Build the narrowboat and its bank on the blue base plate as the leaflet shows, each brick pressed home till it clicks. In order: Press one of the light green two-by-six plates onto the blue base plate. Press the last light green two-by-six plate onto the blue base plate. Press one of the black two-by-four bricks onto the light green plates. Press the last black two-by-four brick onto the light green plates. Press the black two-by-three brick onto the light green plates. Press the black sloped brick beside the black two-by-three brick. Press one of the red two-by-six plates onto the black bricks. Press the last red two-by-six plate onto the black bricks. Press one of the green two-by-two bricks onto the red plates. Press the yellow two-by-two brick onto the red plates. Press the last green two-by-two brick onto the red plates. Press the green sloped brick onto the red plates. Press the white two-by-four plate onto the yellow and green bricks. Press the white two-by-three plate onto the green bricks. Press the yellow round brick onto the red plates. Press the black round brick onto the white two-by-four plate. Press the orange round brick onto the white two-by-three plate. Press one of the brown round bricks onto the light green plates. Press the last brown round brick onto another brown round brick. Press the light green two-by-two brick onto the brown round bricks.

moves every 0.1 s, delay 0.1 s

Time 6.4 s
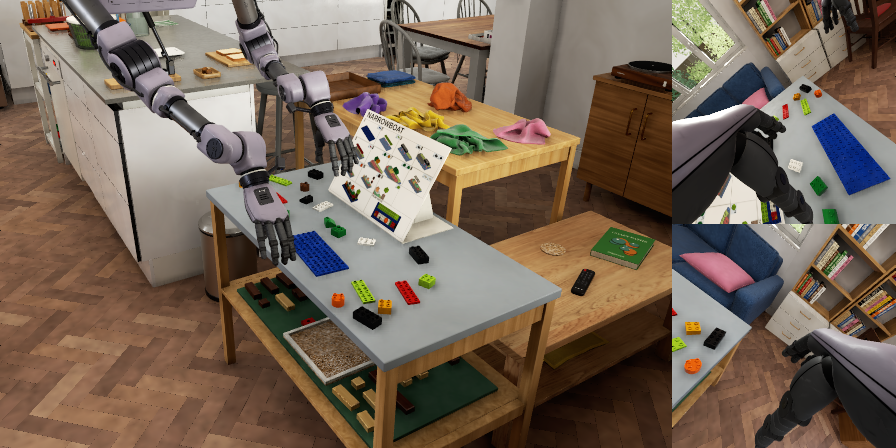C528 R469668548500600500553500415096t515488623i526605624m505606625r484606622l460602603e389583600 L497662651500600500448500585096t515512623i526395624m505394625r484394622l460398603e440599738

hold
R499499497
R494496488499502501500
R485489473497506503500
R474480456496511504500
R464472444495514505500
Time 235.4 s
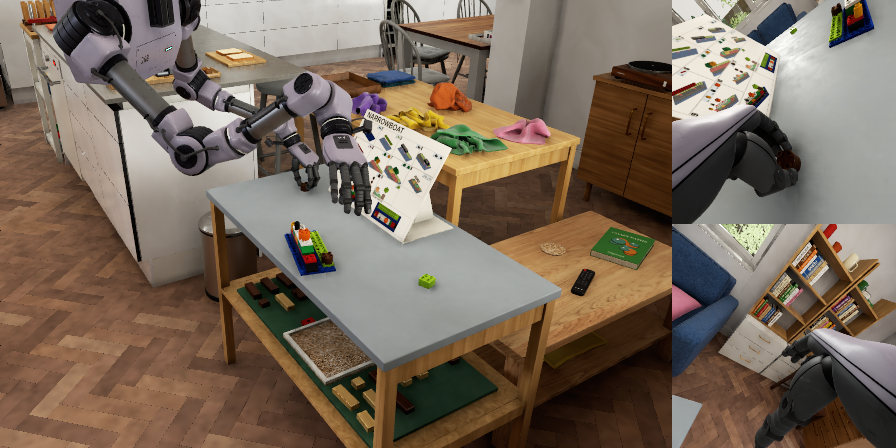C528 R509633527499596471531473409096t515488623i526605624m505606625r484606622l460602603e425623572 L476713731500600500419500558024t515472624i522434625m505433625r489460562l473462556e383633754

Lr500500497l500500498
Lr500499497l500500498
hold
Lr500499497l500499498
hold
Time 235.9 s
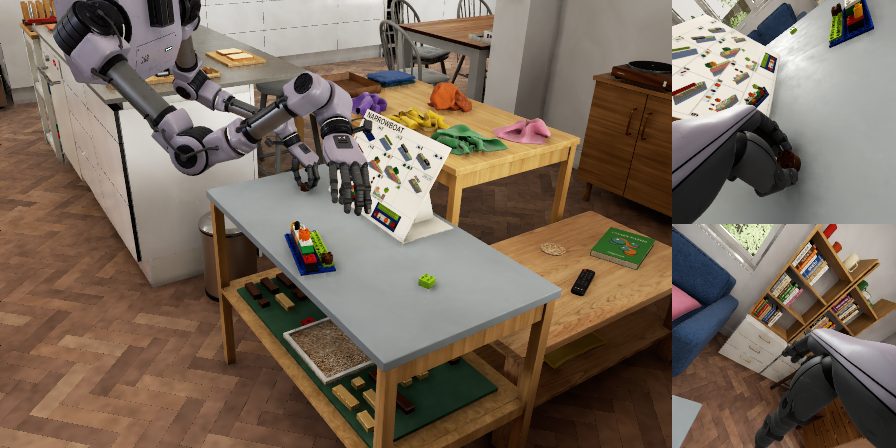C528 R509632527499596471531473409096t515488623i526605624m505606625r484606622l460602603e425623572 L476713731500600500419500558024t515472624i522434625m505433625r488459558l473462554e383633754

hold
L500495500r500499499l500499498
L498489498500499500500
L494483492500496500500
L490479484500492501500
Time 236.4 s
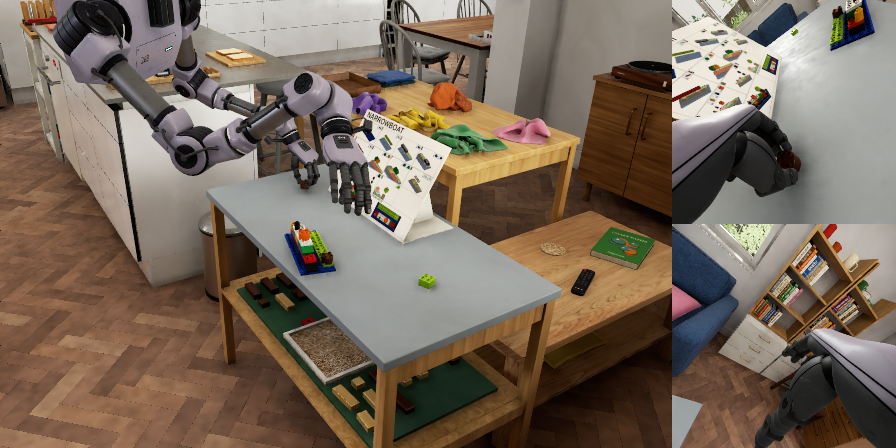C528 R510633528499596471531473409096t515488623i526605624m505606625r484606622l460602603e425623572 L475708730500600500417500556024t515472624i522434625m505433625r488457556l472461551e380631756

L488479480500490501500
L488482482500491500500
L491487487500493500500
L495492492500496500500
L498496496499498500500
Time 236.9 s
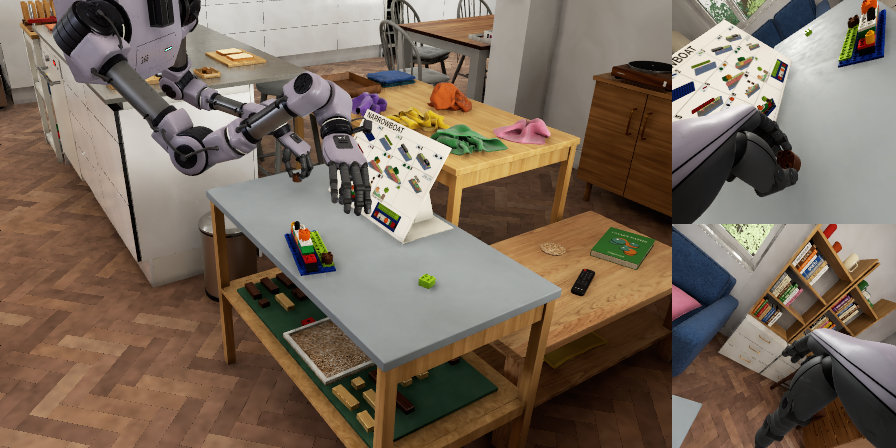C528 R509632527498596471531473409096t515488623i526605624m505606625r484606622l460602603e425623572 L470700722500600500410500543024t515472624i522434625m505433625r488457556l472461551e372632752

hold
L500500500500500500500
hold
L500500500
Lt505471489l500499500 B500499499
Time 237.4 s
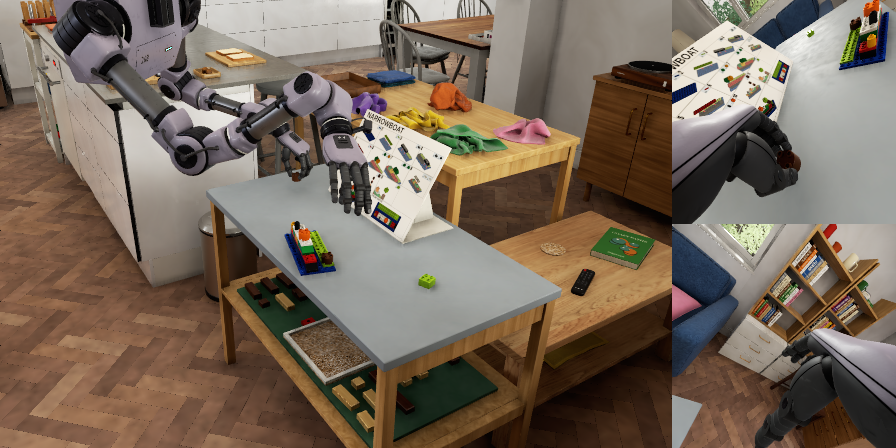C528 R509632527499596471531473409096t515488623i526605624m505606625r484606622l460602603e425623572 L469699722500600500410500543024t515472624i522434625m505433625r488457556l472461551e371632751

B504496492
B510490480
B518482465
B524475452
B529470442
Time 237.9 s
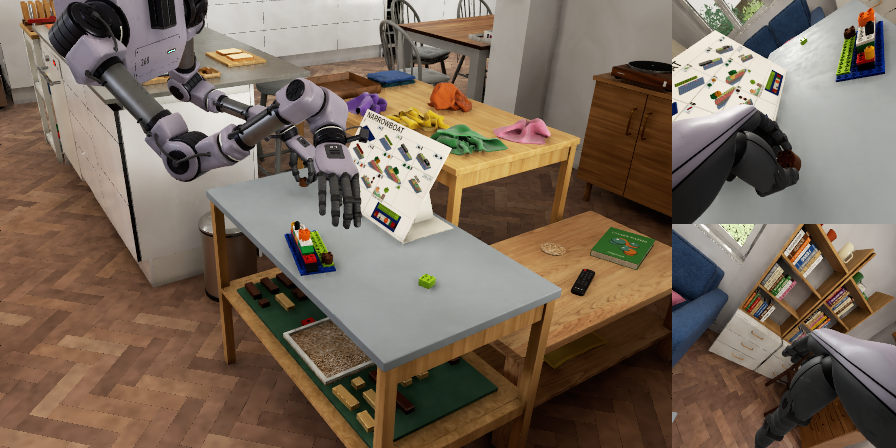C528 R502633506496596471522473406096t515488623i526605624m505606625r484606622l460602603e421623559 L481699703500600500414500552024t516472624i522434625m505434625r488457556l472460551e386632742

B532465433
B534462429
B535461427
B534463430
B530467437
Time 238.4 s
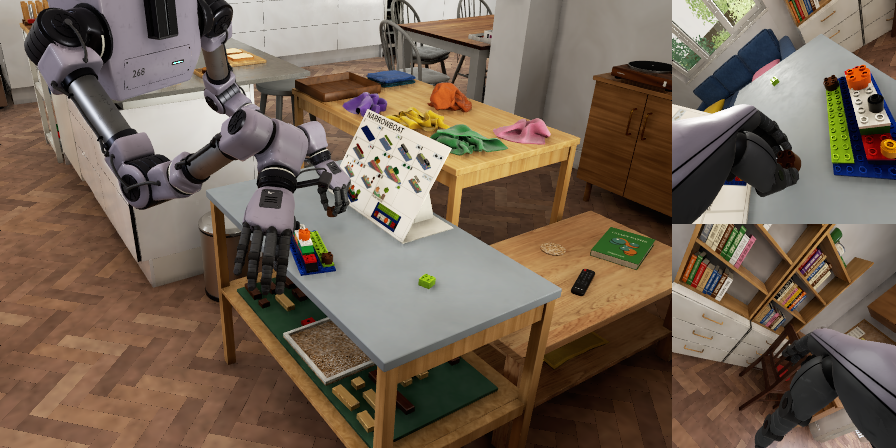C528 R471632450489596473497473404096t515488623i526605624m505606625r484606622l460602603e407623523 L502699646500600500431500572024t516472624i522434625m505434625r488457556l472460551e421632710

B527470442
B522477454
B516483467
B509491482
hold
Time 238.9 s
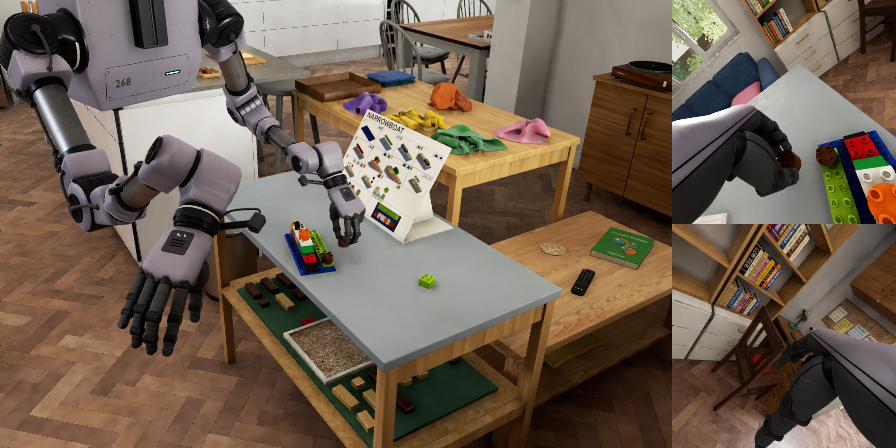C528 R445632423484596475482473405096t515488623i526605624m505606625r484606622l460602603e394623504 L507699611500600500443500582024t516472624i522434625m505434625r488457556l472460551e437632686

hold
Lt503470488
hold
hold
hold
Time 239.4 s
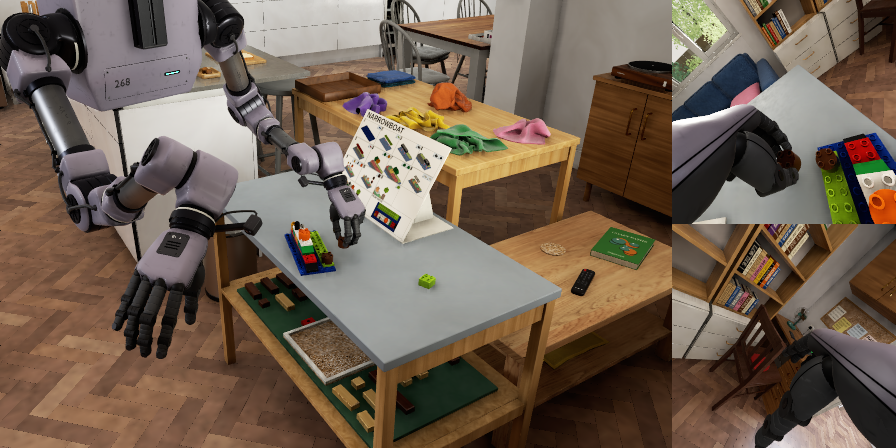C528 R445632424484596475482473405096t515488623i526605624m505606625r484606622l460602603e394623505 L507699612500600500443500582023t516472624i522434625m505433625r488457556l472460551e437632687

L494500498500497500500
L486500494500494500500
L476502491500490500500
L472503489500488500500
L479505492500491500500
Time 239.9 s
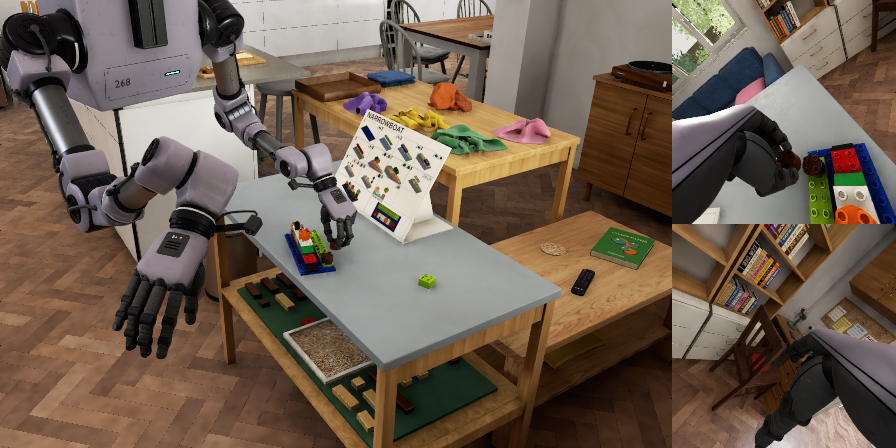C528 R445633424484596475482473405096t515488623i526605624m505606625r484606622l460602603e394623505 L498700609500600500432500574023t516472624i522434625m505433625r488457556l472460551e422637679

L491507496
L498506499
L499503500500499500500
L499501500
L500501500
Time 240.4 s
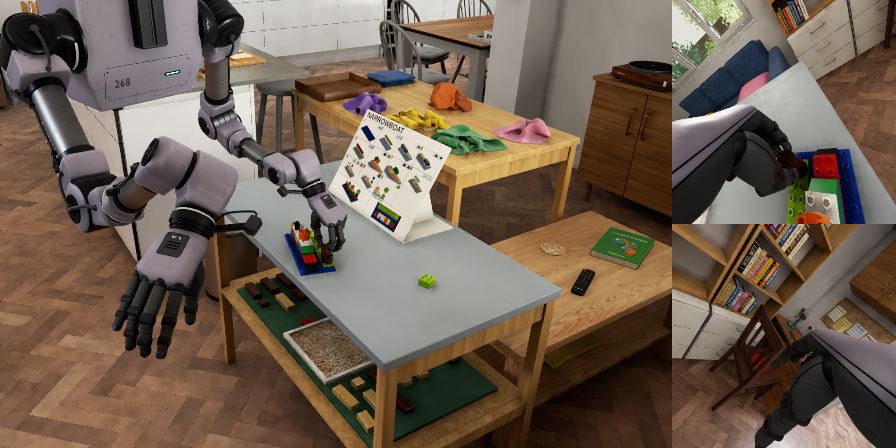C528 R445632423484596475482473406096t515488623i526605624m505606625r484606622l460602603e394623505 L495702607500600500429500571023t516472624i522434625m505433625r488457556l472460551e418639675

Lt502471489i499517495
hold
hold
hold
hold
L500500501
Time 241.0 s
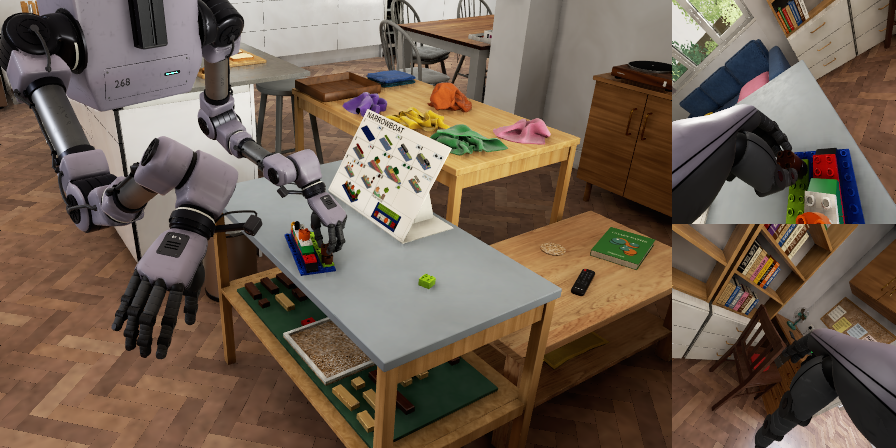C528 R445632424484596475482473405096t515488623i526605624m505606625r484606622l460602603e394623505 L496702607500600500429500571024t515472624i522434625m505433625r488457556l472460551e418639675

hold
hold
hold
L501501500500498500500
L501502500500497500500
L501502500
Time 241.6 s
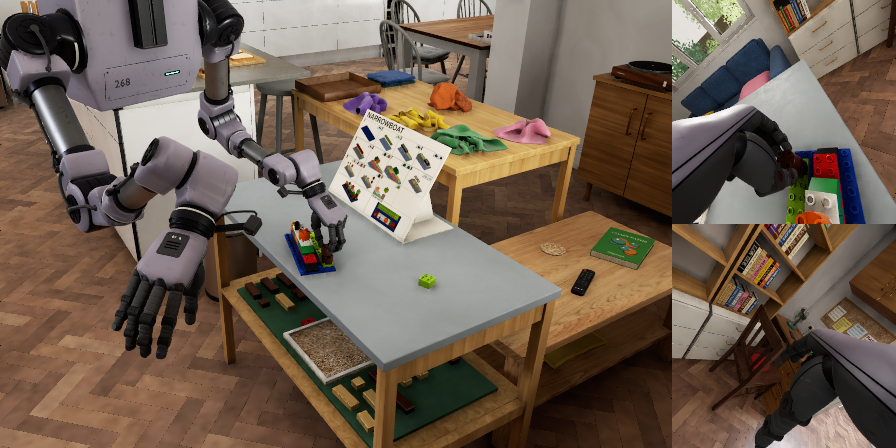C528 R445632424484596475482473406096t515488623i526605624m505606625r484606622l460602603e394623505 L496703608500600500428500569024t515472624i522434625m505433625r488457556l472460551e417639675

L500502500
L500503500
L500504500t504471489
L501506501
L501509501
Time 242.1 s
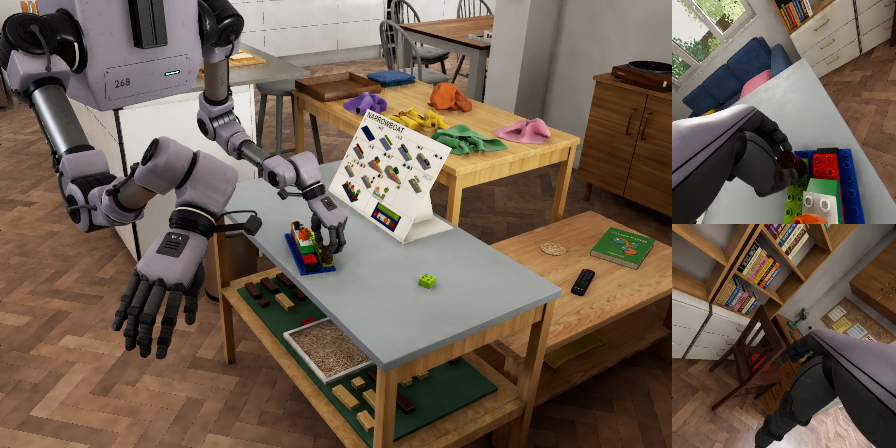C528 R445632424484596475482473405096t515488623i526605624m505606625r484606622l460602603e394623505 L496704608500600500428500569024t515472624i522434625m505433625r488457556l472460551e417639674

L500511501
L499511502
L498511502
L498511502
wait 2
L499508502t501484496i499507498m500507498
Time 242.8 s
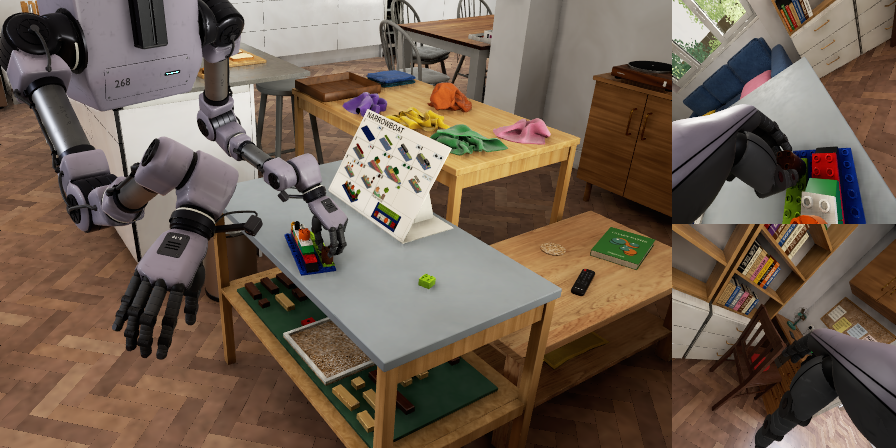C528 R445633424484596475482473405096t515488623i526605624m505606625r484606622l460602603e394623505 L497705608500600499428501569023t515474624i522436625m505435624r488457556l472460551e417639674

L499505501t500499500i500500501m500500501
L500503501t500501500i500499500m500499500
L500501501
L500499500t500500499i500500499m500500499
L500497500t500501500i500499500m500499500
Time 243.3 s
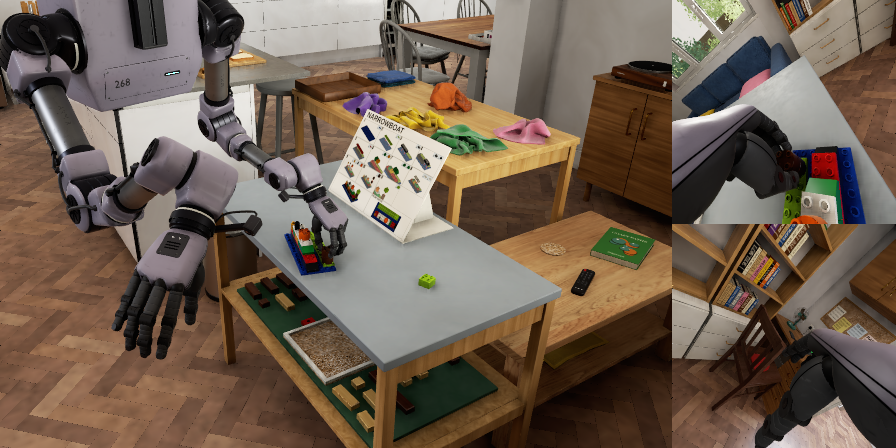C528 R445632424484596475482473405096t515488623i526605624m505606625r484606622l460602603e394623505 L496705608500600500428500569028t515476624i522433625m505433624r488457556l472460551e418639674

L501491500t500504500i500495500m500495500
L503484499t500508500i501491500m500490500r500502505l500501504
L513480496500499500500t500509500i501489500m500488501r500501505l501503505
L526478490t500508500i501490500m500490501r500500506l501502506
L542484485500499499500m500495500r500501505l500501504
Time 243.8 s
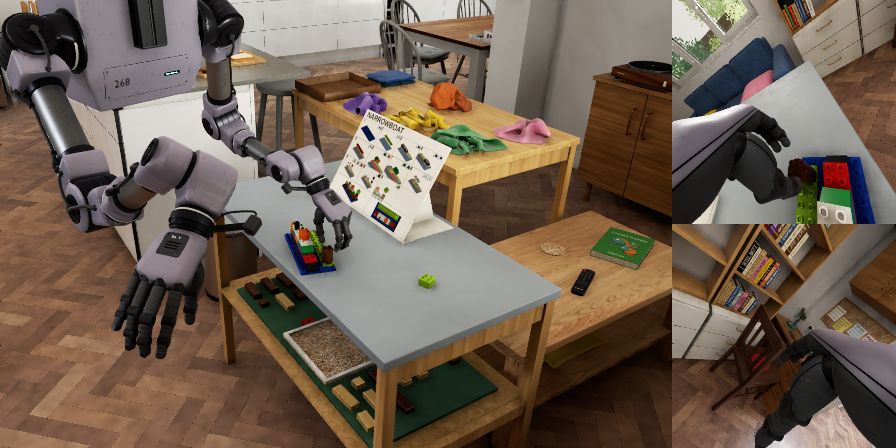C528 R445632424484596475482473405096t515488623i526605624m505606625r484606622l460602603e394623505 L502697606500600500427500568050t515486624i523421625m505420625r488459561l473462556e424639675

L552493482500498500500m500498500r500501505l500500503
L554499481500498500500r500501503l500500502
L556501480500498499500
L556502480500497499500
L554502481
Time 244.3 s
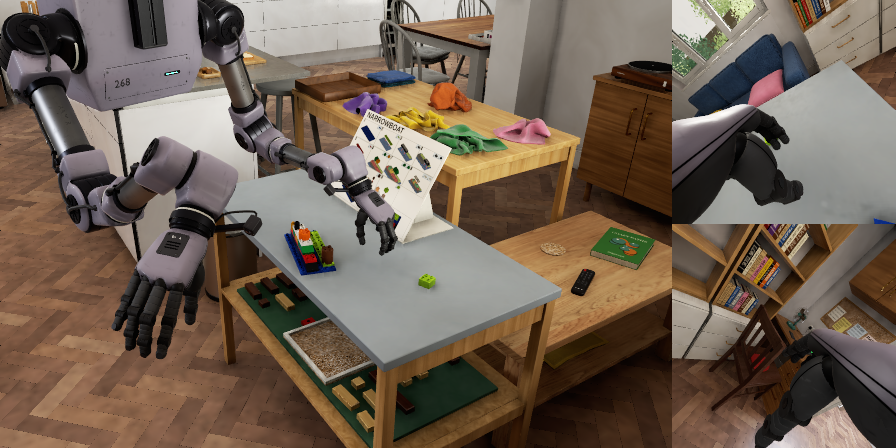C528 R445632423484596475482473406096t515488623i526605624m505606625r484606622l460602603e394623505 L532696595500600500424500565055t515488624i524419625m505418625r489460566l473462559e449644660

L554503481500498500500
L552504482501498500500
L544508484501498499500
L536511486
L521513492500499499500
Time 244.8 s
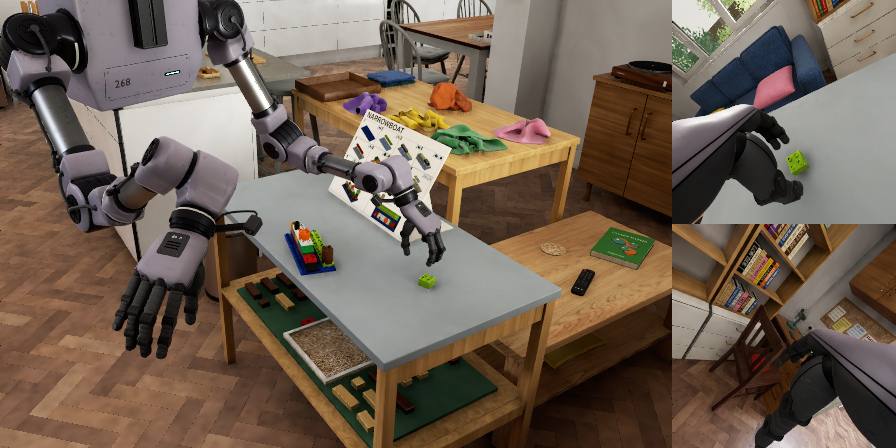C528 R445632423484596475482473406096t515488623i526605624m505606625r484606622l460602603e394623505 L558699586500600500422500563055t515488624i524419625m505418625r489460566l473462559e469641639

L510512496
L502508499
hold
hold
hold
hold
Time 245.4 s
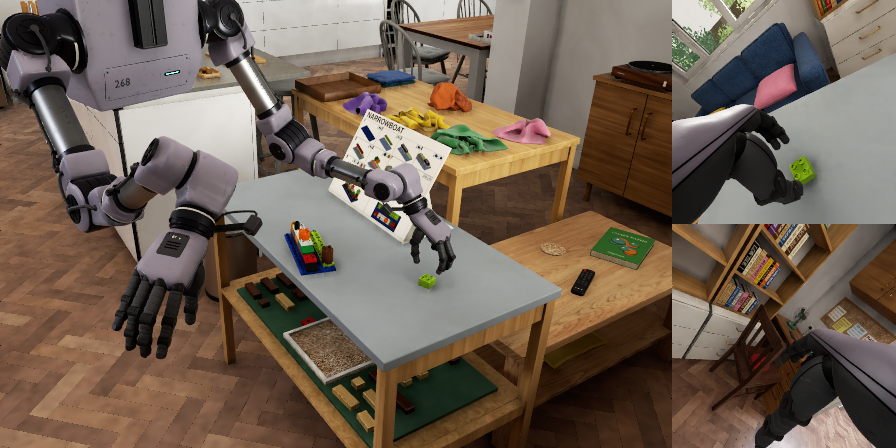C528 R445632424484596475482473405096t515488623i526605624m505606625r484606622l460602603e394623505 L561702586500600500422500563055t515488624i524419625m505418625r489460566l473462559e471640636

L500509500t500496500i500504500m500503500
L500518500500499500500t500492500i499507500m500507500
L500521500t500490500i499510500m500510500
L500520500t500489500i499510500m500511500
L500515500t500490500i499510500m500511500
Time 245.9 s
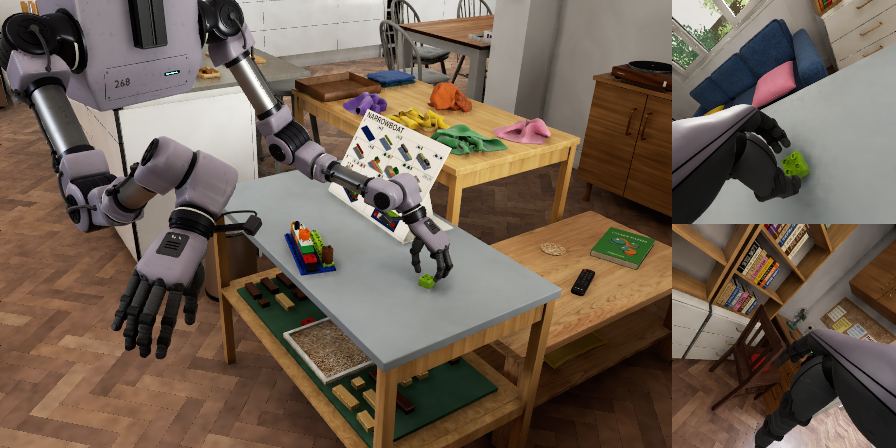C528 R445632423484596475482473406096t515488623i526605624m505606625r484606622l460602603e394623505 L561711586500600500421500562034t515478624i523429625m505428625r489460566l473462559e471640632

L500509500t500491500i499511500m500510500
Lt500501500i500499500m500500499
Lt502488497i500503499m500503498r500500499l500500499
L499502501500500501500t503475492i499508497m500508496r500500497l500500497
Lt503469489i499514496m500513495
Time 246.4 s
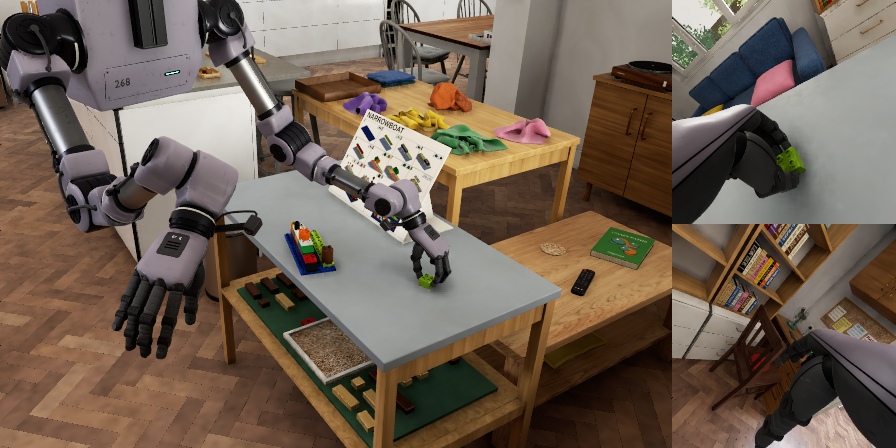C528 R445633424484596475482473405096t515488623i526605624m505606625r484606622l460602603e394623505 L561713586500600500421500562027t515474624i522433625m505432625r489460564l473462558e472639631

L500501500t503472489i499514495r500500497l500500498
Lt503471490i499516495m500516495r500500497l500500498
Ll500500498
Lt503471489r500500497l500500498
hold
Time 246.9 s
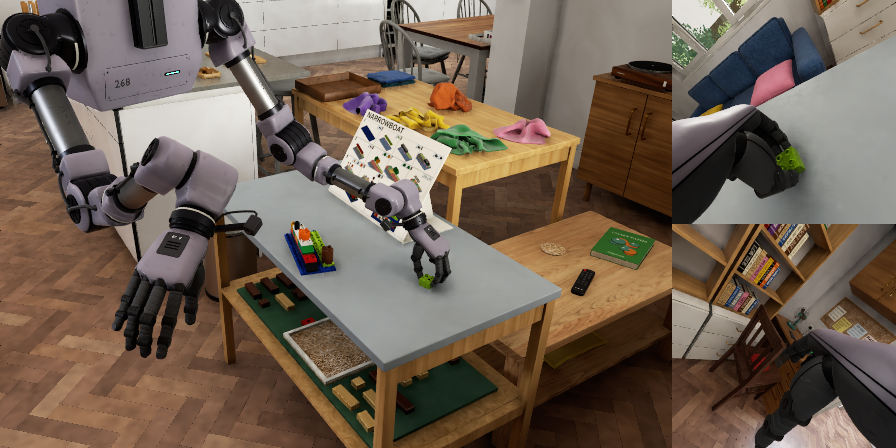C528 R445632423484596475482473406096t515488623i526605624m505606625r484606622l460602603e394623505 L561713585500600500421500562026t515474624i522433625m505433625r489460560l473462555e472639631

Lt504470489m500514494r500499497l500499498
hold
hold
L498494501r500499499l500499498
L494487502500501500500
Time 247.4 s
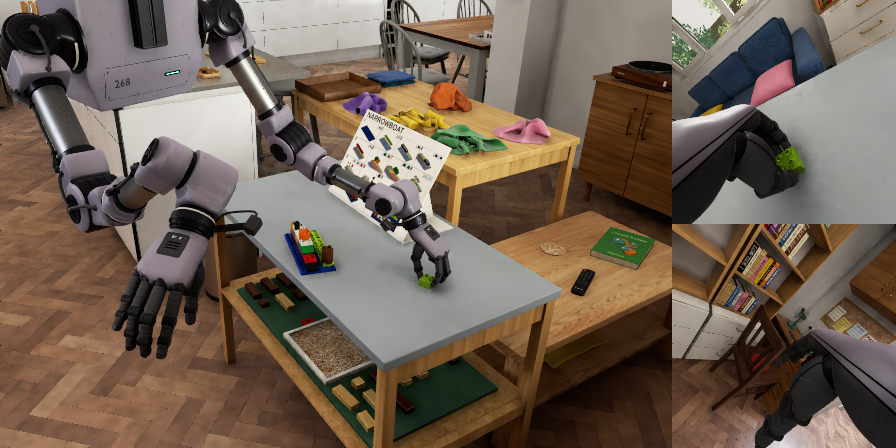C528 R445632423484596475482473406096t515488623i526605624m505606625r484606622l460602603e394623505 L561712586500600500421500562026t515474624i522433625m505433625r488459557l473461552e471640632

L483481506500505500500
L469479511500509500500
L456481516500513500500
L449485519500515500500
L446487519500516501500
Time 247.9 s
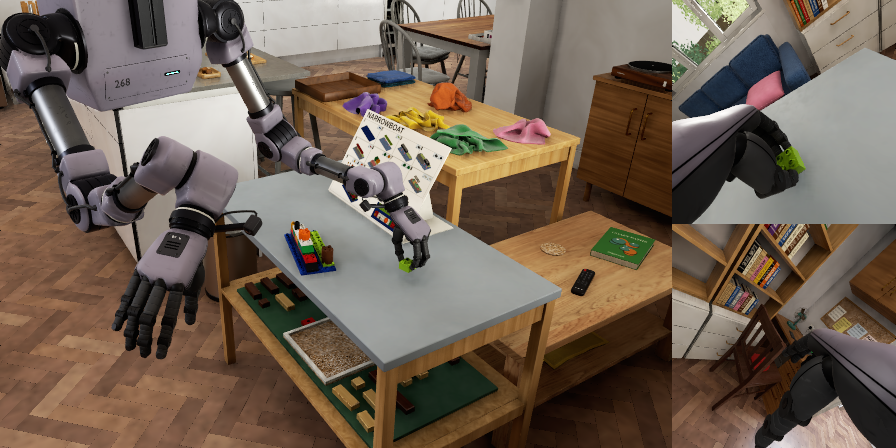C528 R445632423484596476482473405096t515488623i526605624m505606625r484606622l460602603e394623505 L543702592501600500434500575026t515474624i522433625m505433625r488458556l472461551e459643653

L445488519500516501500
L446488519499516501500
L446488520499516501500
L446489520500516501500
L447491518500515501500
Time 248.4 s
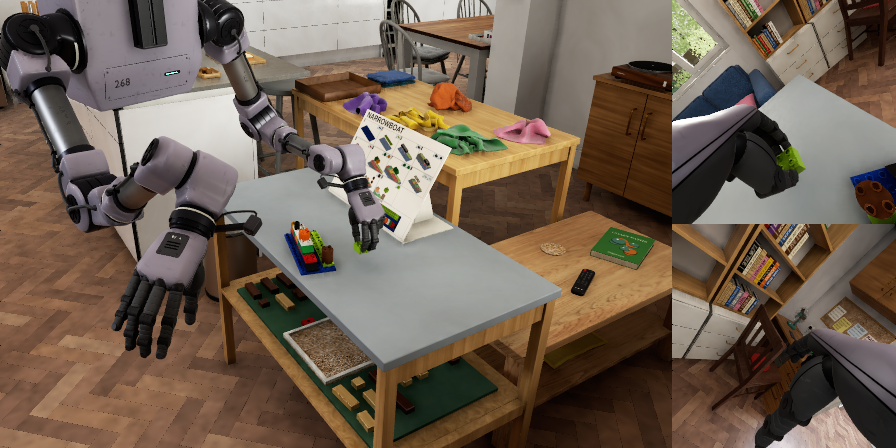C528 R445633424484596476482473405096t515488623i526605624m505606625r484606622l460602603e394623505 L513695602501600500459500591026t515474624i522433625m505433625r488458556l472461551e445636679

L455497515499513501500
L465503512499511501500
L479508508500507501500
L491509503
L498507500
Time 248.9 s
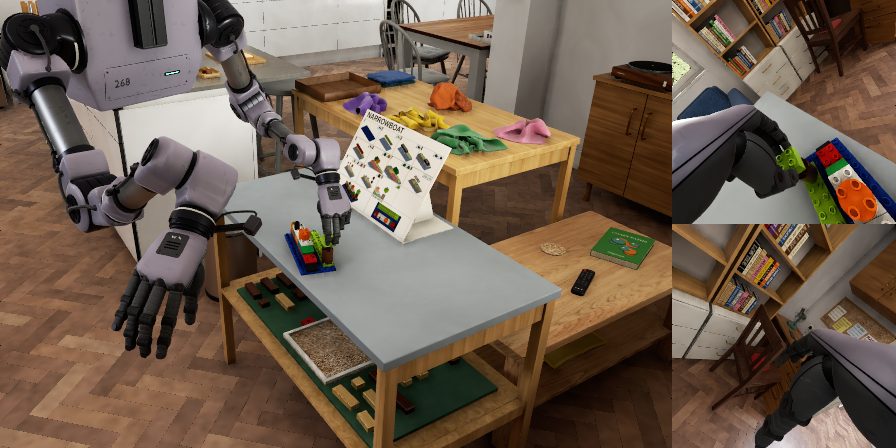C528 R445632423484596475482473405096t515488623i526605624m505606625r484606622l460602603e394623505 L497697608500600500474500597026t515474624i522433625m505433625r488458556l472461551e438630689

L500504500
hold
hold
L500500500
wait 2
L500501501
L500502501500501500500
L500502501
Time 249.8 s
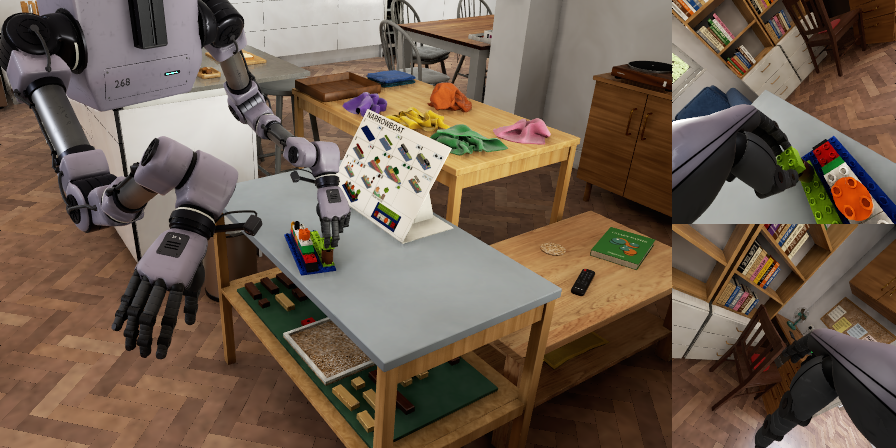C528 R445632424484596475482473405096t515488623i526605624m505606625r484606622l460602603e394623505 L497698608500600500474500597026t515474624i522433625m505433625r488458556l472461551e438631688

L500502500
L500503500
L500504500
L501506500
L501509501
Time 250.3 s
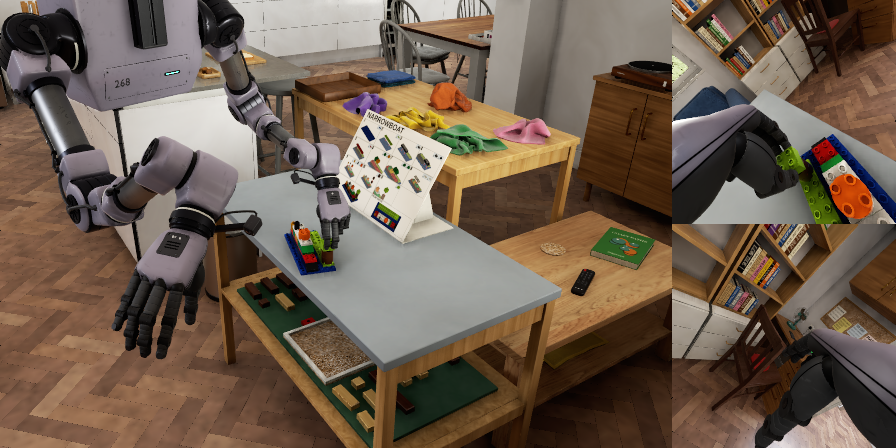C528 R445632424484596475482473405096t515488623i526605624m505606625r484606622l460602603e394623505 L497699608500600500475500597026t515474624i522433625m505433625r488458556l472461551e437631687

L500511501
L500512502
hold
hold
hold
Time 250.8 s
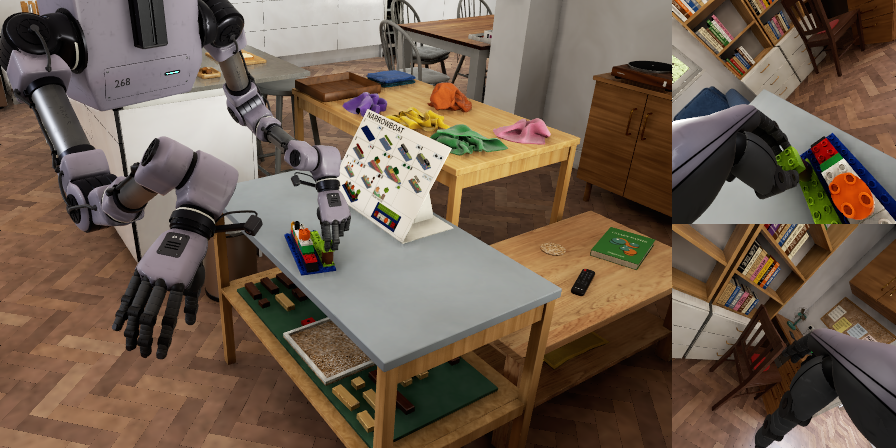C528 R445633424484596476482473405096t515488623i526605624m505606625r484606622l460602603e394623505 L497700608500600499475501597025t515475624i522434625m505435623r488458556l472461551e437632687

L500508502t501484496i499507498m500507498
L500505502t499500500i500501500m500501500
L500503501t500501500i500499500m500499500
L501501501
L501499501t501500500i500499500m500499500
L500497500i500499500m500499500
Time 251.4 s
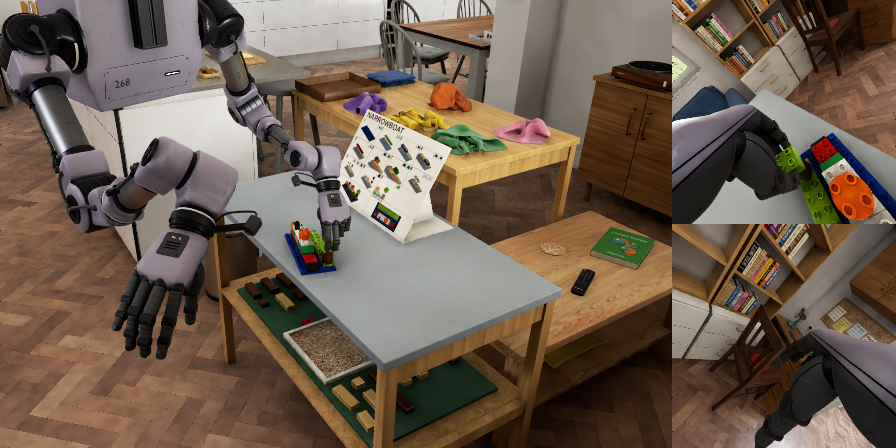C528 R445632424484596475482473405096t515488623i526605624m505606625r484606622l460602603e394623505 L497701608500600500475500597030t515478624i522432625m505433624r488458556l472461551e437632687

L500492500t500504500i500495500m500495500
L500486500t500508500i501491501m500491501r500501504l500501504
L501476500t499510499i501489500m500488501r500501505l501502505
L501465500t500510500i501488500m500488501r500501505l500502505
L500456501t500510500i501488500m500488501r500501505l500500505
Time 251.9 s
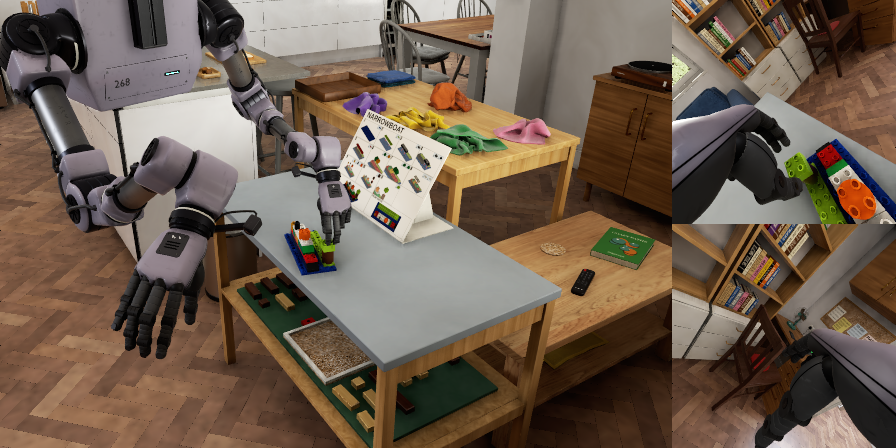C528 R445632423484596475482473406096t515488623i526605624m505606625r484606622l460602603e394623505 L497689608500600500475500597053t515488624i524420625m505420625r489459561l473463556e443625693

L500454501t500508500i501491500m500491500r500501504
L500459500t500505500m500495500r500500503l500500502
L501467500500499500500
L502476501r500500501
L500485500
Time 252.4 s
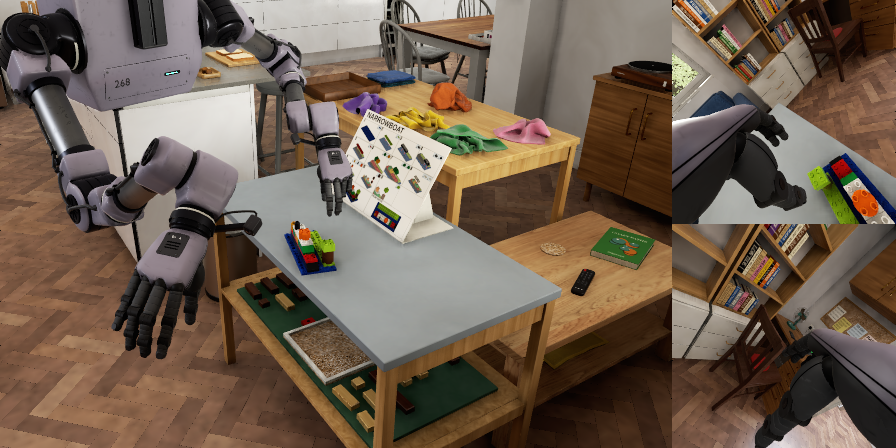C528 R445632424484596476482473405096t515488623i526605624m505606625r484606622l460602603e394623505 L498669608501600500474500596070t515496624i524411625m505411625r489460566l473463559e468595705

L498494498
hold
hold
L501499501500501500500
hold
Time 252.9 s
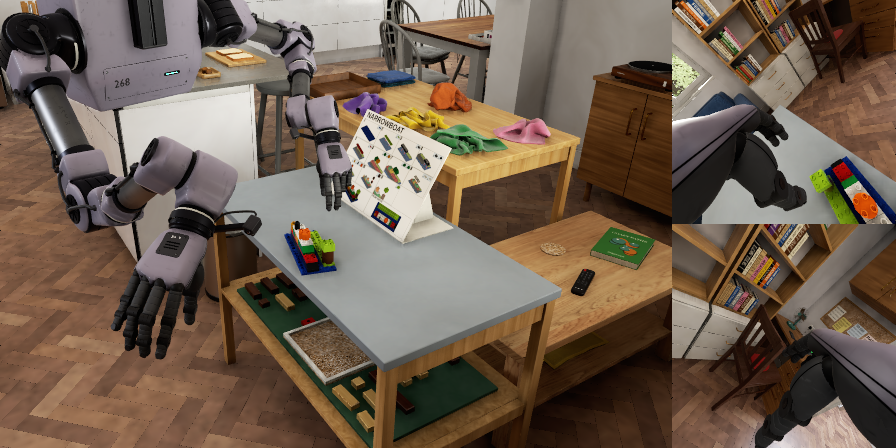C528 R445632423484596475482473405096t515488623i526605624m505606625r484606622l460602603e394623505 L497668608500600500474500597070t515496624i524411625m505411625r489460566l473463559e474588705

hold
hold
hold
hold
hold
